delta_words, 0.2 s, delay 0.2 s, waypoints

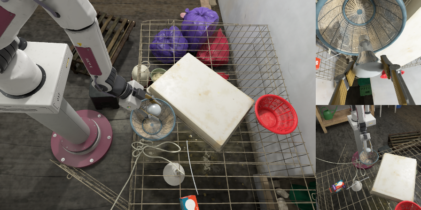R 50 716 309, 67 73 -10, 14 0 99, 60. Camera 1510, 7 90 43, 100 -8 0

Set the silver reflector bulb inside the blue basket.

R down 101 near 2 tipaway 1 close 3
